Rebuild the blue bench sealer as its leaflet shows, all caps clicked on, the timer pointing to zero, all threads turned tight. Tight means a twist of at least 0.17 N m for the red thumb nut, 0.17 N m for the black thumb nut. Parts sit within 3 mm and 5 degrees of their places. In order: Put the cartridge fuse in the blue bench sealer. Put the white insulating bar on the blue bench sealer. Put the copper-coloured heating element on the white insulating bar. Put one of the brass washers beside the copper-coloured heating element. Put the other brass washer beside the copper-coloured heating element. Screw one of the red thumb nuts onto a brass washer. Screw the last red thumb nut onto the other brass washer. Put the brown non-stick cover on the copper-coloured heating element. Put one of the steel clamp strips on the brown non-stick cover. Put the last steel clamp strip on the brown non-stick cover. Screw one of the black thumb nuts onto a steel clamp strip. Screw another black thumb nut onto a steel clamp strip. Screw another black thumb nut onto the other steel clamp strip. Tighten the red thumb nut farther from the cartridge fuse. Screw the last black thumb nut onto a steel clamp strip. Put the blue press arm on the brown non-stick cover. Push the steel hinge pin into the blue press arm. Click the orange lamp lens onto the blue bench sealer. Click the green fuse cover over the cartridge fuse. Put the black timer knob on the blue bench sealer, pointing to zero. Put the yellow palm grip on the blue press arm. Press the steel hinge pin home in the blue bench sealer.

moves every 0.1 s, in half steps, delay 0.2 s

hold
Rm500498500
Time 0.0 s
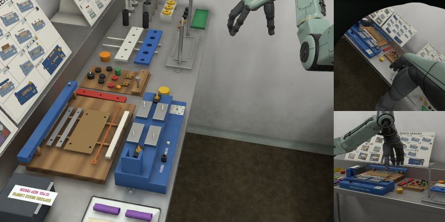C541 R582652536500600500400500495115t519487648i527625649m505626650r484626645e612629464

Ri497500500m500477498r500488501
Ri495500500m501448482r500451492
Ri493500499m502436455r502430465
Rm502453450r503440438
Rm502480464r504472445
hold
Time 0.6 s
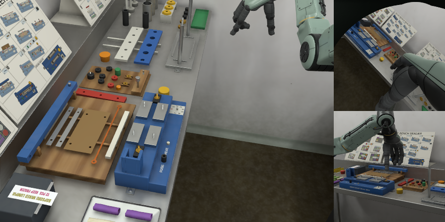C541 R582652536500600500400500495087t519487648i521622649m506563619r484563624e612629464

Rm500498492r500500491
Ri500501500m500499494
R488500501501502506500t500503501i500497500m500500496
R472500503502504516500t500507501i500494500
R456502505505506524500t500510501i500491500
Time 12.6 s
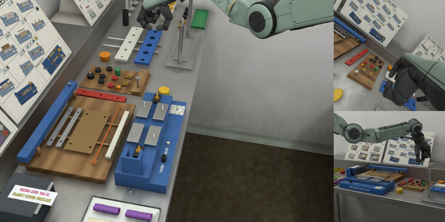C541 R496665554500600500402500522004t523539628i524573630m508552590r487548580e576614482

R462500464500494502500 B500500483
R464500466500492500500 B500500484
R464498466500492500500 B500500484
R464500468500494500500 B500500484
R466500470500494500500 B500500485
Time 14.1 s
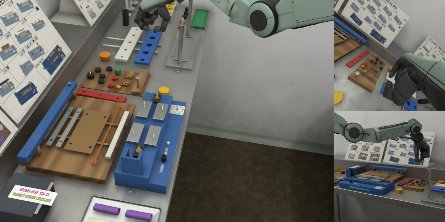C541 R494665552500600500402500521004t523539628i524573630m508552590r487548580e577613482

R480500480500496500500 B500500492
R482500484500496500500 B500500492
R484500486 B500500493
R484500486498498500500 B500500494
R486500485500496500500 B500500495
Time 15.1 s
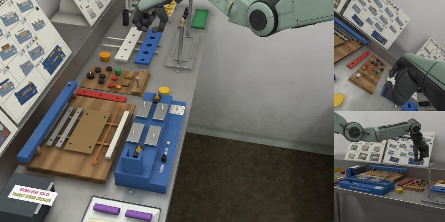C541 R492665550500600500402500520004t523539628i524573630m508552590r487548580e576612482

R495500494
hold
R502500500
R504500500 B501500500
R504500496 B503500500
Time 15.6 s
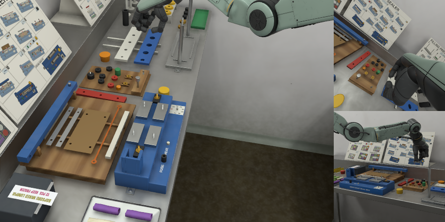C541 R492665550500600500402500520004t523539628i524573630m508552590r487548580e576612481

R501500494 B504500500
R501500494 B504500500
R503500492 B505500500
R503500488 B506500500
R503500488 B506500500
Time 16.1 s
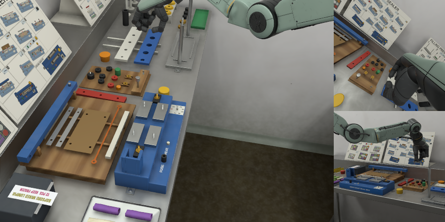C541 R492665550500600500402500520004t523539628i524573630m508552590r487548580e576614482

R504500485 B507500500
R504500483 B508500500
R504502483 B509500500
R504500481 B510500500
R506500479 B511500500
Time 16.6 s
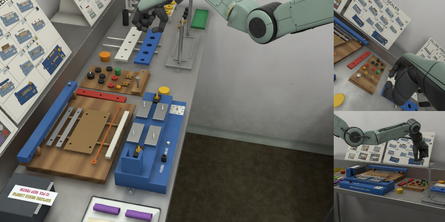C541 R492665550500600501402500520004t523539628i524573630m508552590r487548580e577618482

R506500479 B512500500
R505500477 B512500500
R505502475 B512500500
R505500473 B513500500
R507500473 B514500500
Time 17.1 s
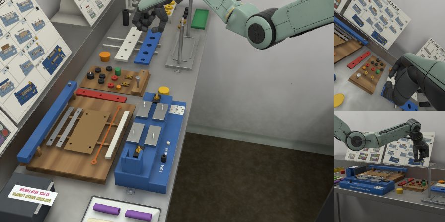C541 R492665550500600500402500520004t523539628i524573630m508552590r487548580e577623484

R507500473 B515500500
R509502473 B515500500
R507500473 B515500500
R507500469 B515500500
R506498467 B516500500
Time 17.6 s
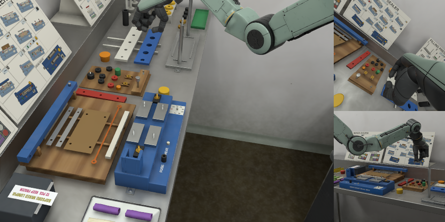C541 R492665550500600501402500520004t523539628i524573630m508552590r487548580e578629486

R508500467 B517500500
R509502471 B517500500
R509502471 B516500500
R509500469 B517500500
R508500465 B517500500
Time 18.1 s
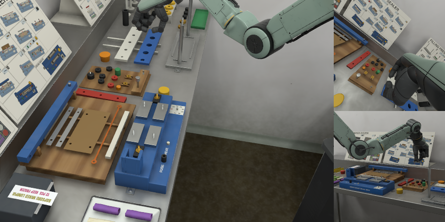C541 R492665550500600501402500520004t523539628i524573630m508552590r487548580e579634489

R506500465 B517500500
R508500467 B517500500
R509500469 B517500500
R509500469 B517500500
R509500469 B517500500
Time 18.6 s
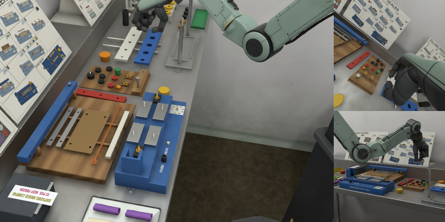C541 R492665550500600501402500520004t523539628i524573630m508552590r487548580e580639492

R509500469 B516500500
R507500469 B516500500
R507500469 B516500500
R507500469 B516500500
R507500471 B515500500
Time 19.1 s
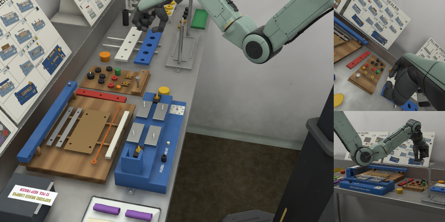C541 R492665550500600501402500520004t523539628i524573630m508552590r487548580e581642496

R507500471 B515500500
R507500473 B514500500
R507502473 B514500500
R507500475 B513500500
R507498475 B513500500
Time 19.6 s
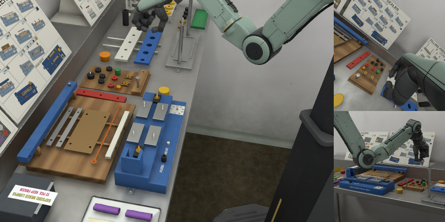C541 R492665550500600500402500520004t523539628i524573630m508552590r487548580e581645499

R505500477 B512500500
R506500479 B511500500
R506500479 B510500500
R504500479 B510500500
R504500481 B509500500
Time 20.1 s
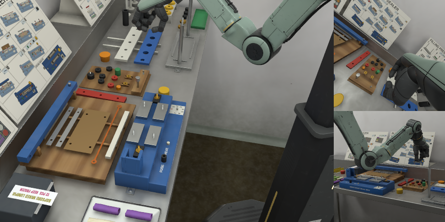C541 R492665551500600500402500520004t523539628i524573630m508552590r487548580e582647502

R504500485 B508500500
R504500485 B508500500
R503500488 B507500500
R503500490 B506500500
R503500490 B505500500
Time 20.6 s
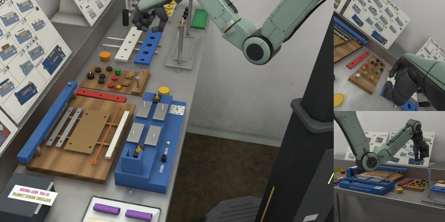C541 R492665551500600500402500520004t523539628i524573630m508552590r487548580e583648504

R503500492 B504500500
R501500494 B503500500
R502498496
B501500500
R500500496
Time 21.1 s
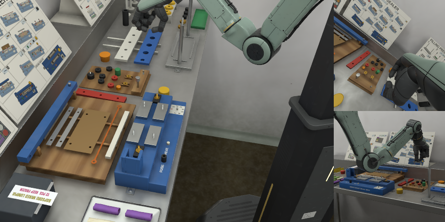C541 R492665551500600500402500520004t523539628i524573630m508552590r487548580e583649505

R502500496 B500500501
R502500500 B500500503
R502500504500502500500 B500500505
R505500506 B500500507
R507500507500502500500 B500500509
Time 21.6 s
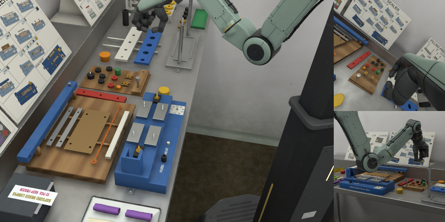C541 R492665550500600500402500519004t523539628i524573630m508552590r487548580e583649505

R507500511500502500500 B500500511
R510500515500504500500 B500500513
R512500519500504500500 B500500514
R514500520500504500500 B500500515
R515500524500506500500 B500500517
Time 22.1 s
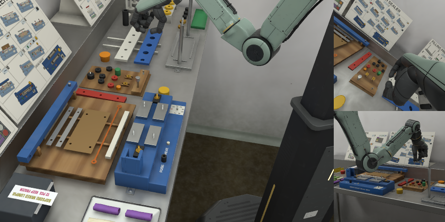C541 R491665548500600500402500518004t523539628i524573630m508552590r487548580e583649504

R517500526500506500500 B500500518
R519500528500506500500 B500500519
R522500532500508500500 B500500520
R522500534500508500500 B500500522
R522500536500508500500 B500500522
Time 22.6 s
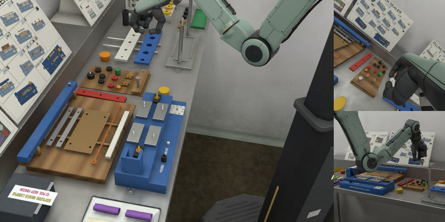C541 R490665546500600500401500517004t523539628i524573630m508552590r487548580e582650503

R524500535500508500500 B500500523
R526500537502508500500 B500500523
R527500539502508498500 B500500524
R525498539500510498500 B500500524
R525498541500510500500 B500500524
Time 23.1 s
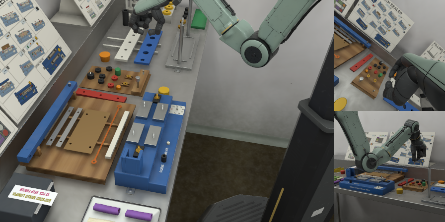C541 R489665545500600500401500516004t523539628i524573630m508552590r487548580e581650502

R527500541500510500500 B500500523
R529500541500510500500 B500500523
R527500541502510500500 B500500523
R525500541502508500500 B500500522
R525500539500508500500 B500500521
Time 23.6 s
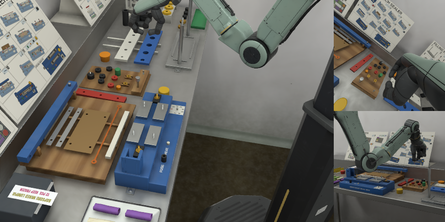C541 R489665545500600499401500516004t523539628i524573630m508552590r487548580e580650501

R525500539500508500500 B500500521
R524500537500508498500 B500500520
R524500535500508498500 B500500519
R522500534502508500500 B500500517
R522500532502508500500 B500500516
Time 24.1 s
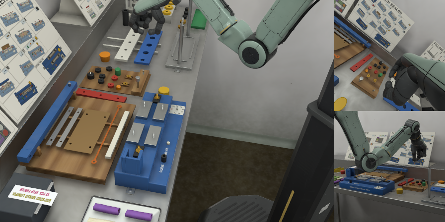C541 R489665546500600499401500516004t523539628i524573630m508552590r487548580e579650501

R522500532500508500500 B500500514
R517500528500506500500 B500500513
R517500526500506500500 B500500511
R515500522500506500500 B500500509
R512500519 B500500508
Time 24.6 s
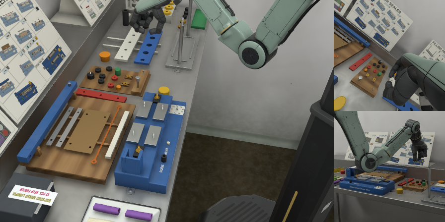C541 R490665547500600500401500517004t523539628i524573630m508552590r487548580e579650500

R510500515502504500500 B500500506
R510500513 B500500504
R509500511500502498500
R507500509500502498500
R503500508500502500500
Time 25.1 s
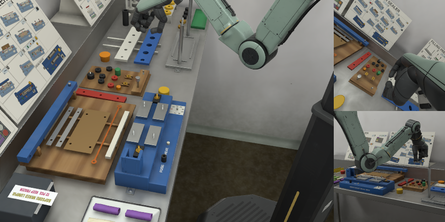C541 R491665549499600500402499519004t523539628i524573630m508552590r487548580e579651500

R502498504
hold
R500500500
hold
hold
hold
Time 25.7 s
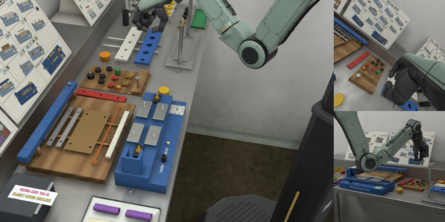C541 R492665550500600500402500520004t523539628i524573630m508552590r487548580e580650501

R500498500
Re496508504
R500500500e493516507
Re493516507
R500500500
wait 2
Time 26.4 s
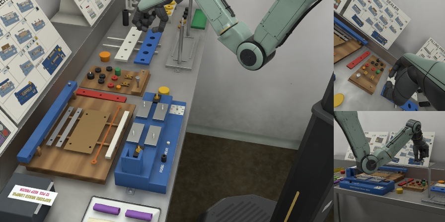C541 R492665550500600500402500520004t523539628i524573630m508552590r487548580e578653502

hold
hold
R496518502
R492536503
R490554503
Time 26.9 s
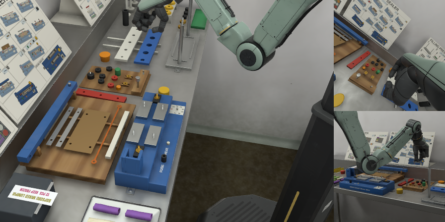C541 R492665550500600500402500520004t523539628i524573630m508552590r487548580e578653502

R488570503
R488584501
R490588501
R490584503
R490576503
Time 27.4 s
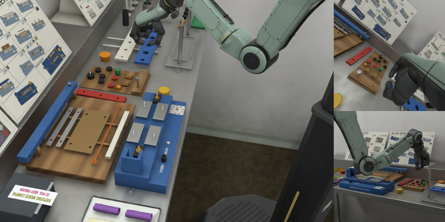C541 R490681551501600500402501520004t523539628i524573630m508552590r487548580e581654499

R490560503
R492544503
R496522502
R498506500
R500500500
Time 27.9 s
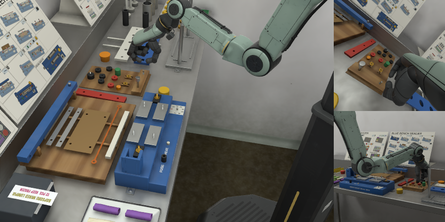C541 R487700552500600500402501520004t523539628i524573630m508552590r487548580e583655497

hold
R500502500
R499514494500498500500
R499528488
R497534488
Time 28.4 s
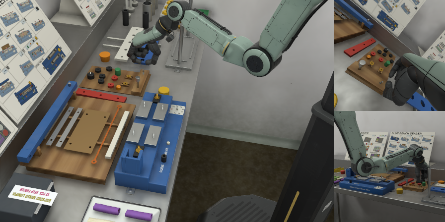C541 R487701552500600500402500520004t523539628i524573630m508552590r487548580e583655497

R497532490
R499524494
R502518498
R500510500
hold
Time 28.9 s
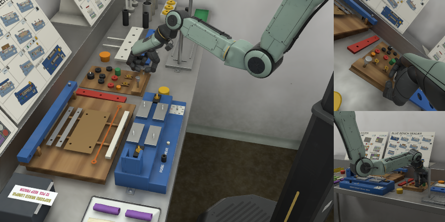C541 R486709549500600500402500519004t523539628i524573630m508552590r487548580e584656496

R500500500
hold
Rt500501500i500499500
Rt499504500i500496500
hold
Rt500504500i501495500
Rt500503500i500495500
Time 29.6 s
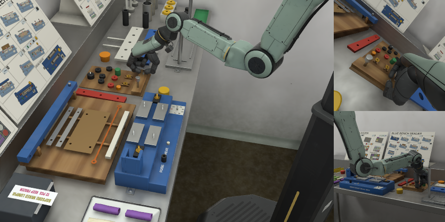C541 R486710550500600500402500519001t522542628i524571630m508552590r487548580e584656495

Rt500499500i500495500
Rt500498500i500495500
Rt501501499i501498499r500500499
Rt501507497i501496497m500500497r500500497
Rt501511495i501494495m500500496r500500496
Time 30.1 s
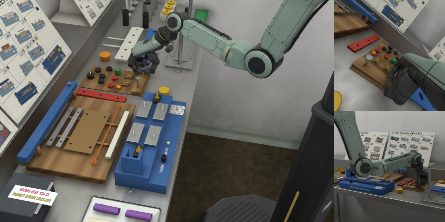C541 R486710550500600500402500519000t522542629i525565631m508552589r487548580e584656495

R500498500t501510495i501493495
R500490500t502510496i502492496m500500496r500500496
R500482500m500500496
R500480500m500500496r500500497
R500478500t501509496m500500496r500501497
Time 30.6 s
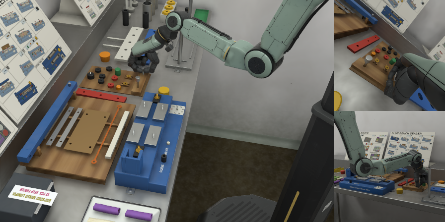C541 R486709550500600500402500519000t522545628i526565630m508552584r487548575e584656495

R502476498
R501470492m500500496r500501497
R505466473
R509462455i500491495m500501497r500501497
R512462432
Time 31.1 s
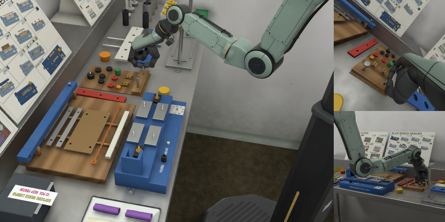C541 R486701548500600500402500519000t522546628i526565630m508553578r487550570e584656495

R514466414
R515474406t503509496m500501499r499501499
R517482403
R517486401
R519488401
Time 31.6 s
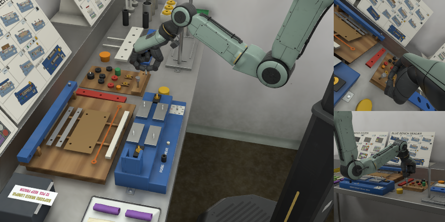C541 R490693526500600501402500519000t522546628i525565630m508554576r486551568e592658486

R519490401
R519494401
R517496401
R517496399
R517498399
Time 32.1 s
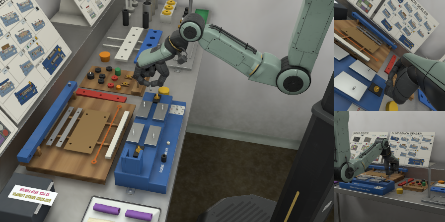C541 R495690499500600501402500519000t522546628i525565630m508554575r486551567e604659480

R519500401
R517500401
R517502401
R519504401
R519506401
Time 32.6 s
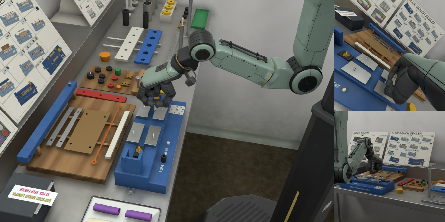C541 R499689471500600501402500519000t523546628i525565630m508554575r486551567e611659480

R517508401
R517510401
R516512408498500498500
R515512418
R513510436
